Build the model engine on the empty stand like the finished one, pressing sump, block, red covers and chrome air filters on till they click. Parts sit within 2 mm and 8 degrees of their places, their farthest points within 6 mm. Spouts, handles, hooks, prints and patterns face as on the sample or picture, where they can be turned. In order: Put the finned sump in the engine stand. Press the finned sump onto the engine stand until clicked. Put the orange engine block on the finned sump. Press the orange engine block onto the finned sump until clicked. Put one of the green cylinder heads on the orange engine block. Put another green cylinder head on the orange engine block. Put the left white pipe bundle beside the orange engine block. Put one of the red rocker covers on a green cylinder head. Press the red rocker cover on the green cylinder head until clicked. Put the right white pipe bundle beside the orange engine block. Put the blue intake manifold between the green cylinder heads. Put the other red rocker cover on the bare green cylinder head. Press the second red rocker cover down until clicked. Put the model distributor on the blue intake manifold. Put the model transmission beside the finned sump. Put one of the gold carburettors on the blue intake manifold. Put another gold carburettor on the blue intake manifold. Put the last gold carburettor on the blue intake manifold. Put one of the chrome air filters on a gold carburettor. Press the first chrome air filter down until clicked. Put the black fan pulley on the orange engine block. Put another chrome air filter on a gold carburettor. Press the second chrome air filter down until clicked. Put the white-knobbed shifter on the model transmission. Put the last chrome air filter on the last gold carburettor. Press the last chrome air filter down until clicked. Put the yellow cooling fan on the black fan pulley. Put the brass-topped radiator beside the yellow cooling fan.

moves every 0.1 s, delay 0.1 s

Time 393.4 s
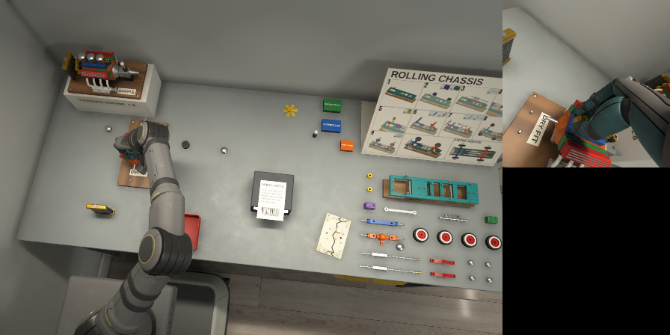C572 R418760345495600496407497536011t512525605i518548607m503550605e463691268

R500490500t500498500i500503500m500503500
R500486500t501493500i500512499m500508500
R501485500t501495500i500510499
R501489500t501497500i500507499m500505500
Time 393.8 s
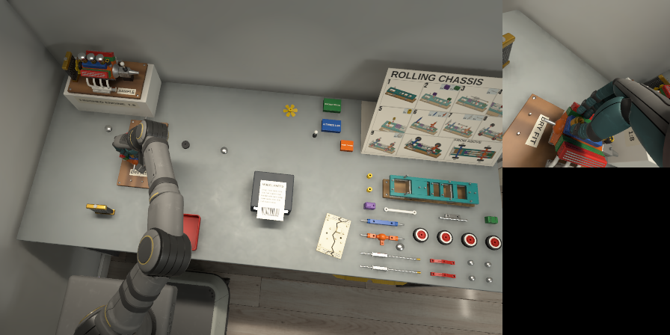C572 R417758345495600495407497536018t512523605i518552607m503554605e463690268

R501493500
hold
R500499500
hold
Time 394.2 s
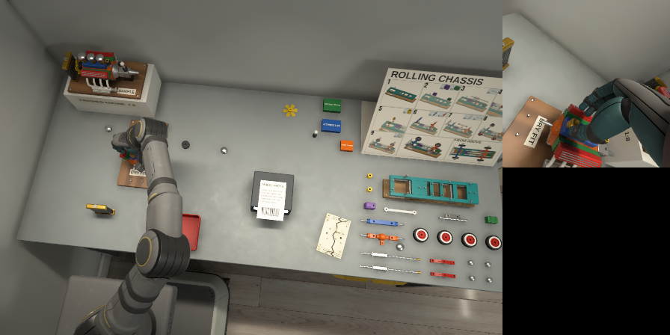C572 R418755345495600495407497536027t513519605i518559606m503559605e463689267

hold
R498495502t500496500i500504500m500504500
R495489505500502500500t500491500i500509500m500509500
R487485514500504499500
R477484525501507499500
R465488537501509499500
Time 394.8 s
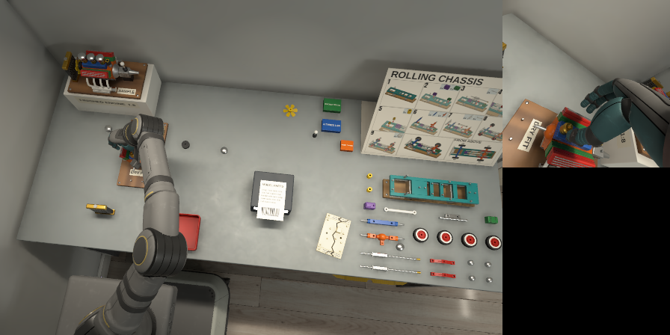C572 R415752347496600495407498538042t513512605i518567606m503566605e461688268

R457493546501510498500
R452498551501511498500
R450500552502511498500
R453506549502511498500
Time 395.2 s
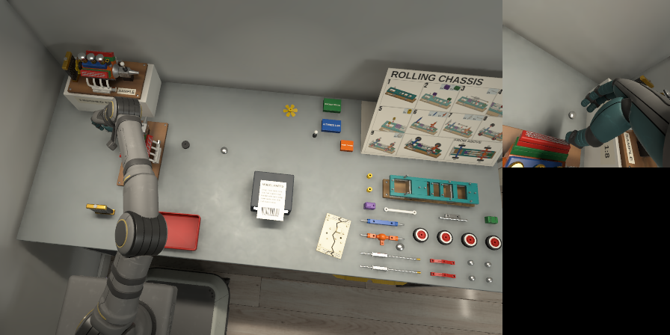C572 R402749362497600496412499548044t513511605i518568606m503568605e450691277

R459514543502511498500
R470531532502510498500
R481546521502509499500
R491557510502508499500
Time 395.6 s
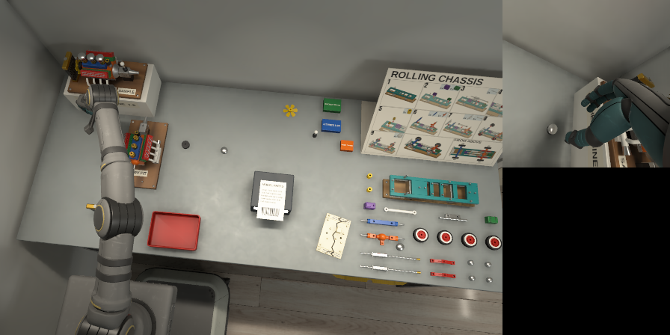C572 R390753374499600498417500557044t513511605i518568606m503568605e434702287

R497559504502507499500
R499550501
R500536500501503499500
R500520500
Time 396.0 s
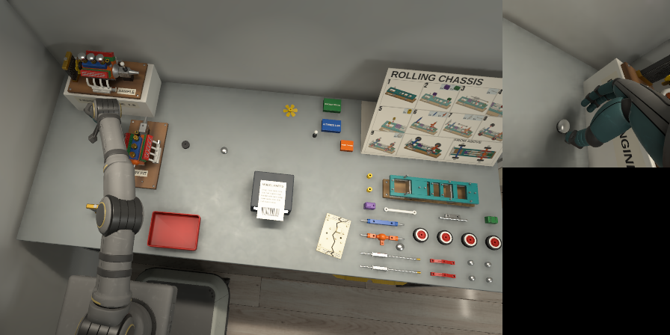C572 R388773377500600500422500563044t513511605i518568606m503568605e433708290

R501509500
hold
hold
hold
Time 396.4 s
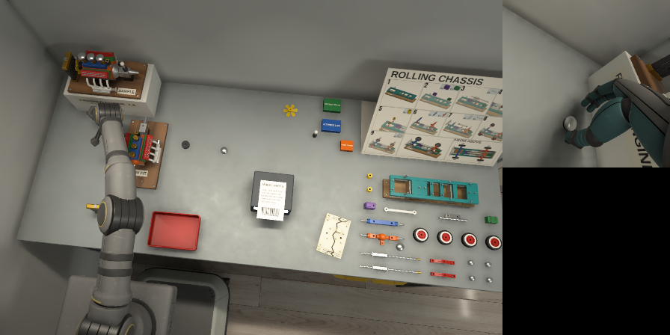C572 R388777377500600500423500564044t513511605i518568606m503568605e432710290

R501507499t500504500i500497500m500497500
R501515499t500506500i500495500m500495500
R501519499i500495500m500495500
R501516500t500506500i500494500m500495500
R500510500t500506500i500494500m500495500
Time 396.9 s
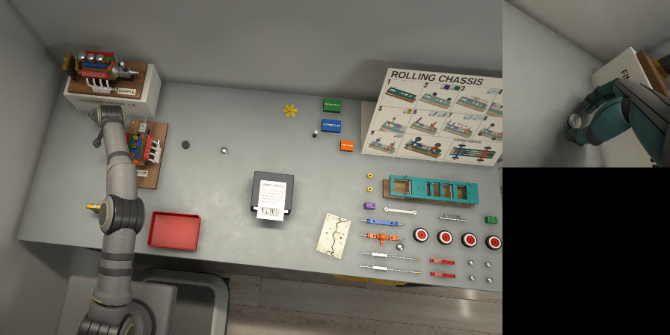C572 R388780377500600500423500564036t513515605i518564606m503563605e433712290

Ri500494500m500495500
Rt500506500i500494500m500495500
Rt500506500i500494500m500495500
R501500500t500506500i500494500m500495500
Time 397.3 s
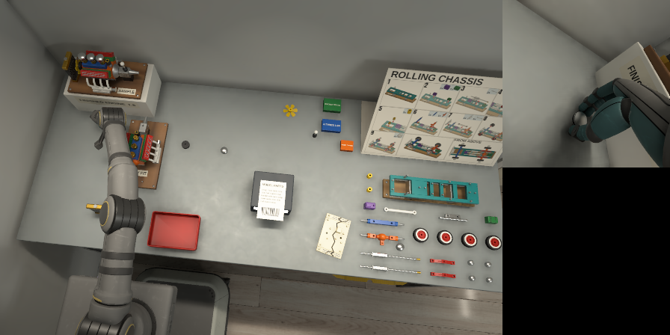C572 R388783377500600500423500564024t513521605i517557606m503558605e432713291

Rt500507500i500493500m500495500
Rt500502499i500499499m500494500
Rt500505498i500496498m500499499
Rt500510497i500494498m500498499
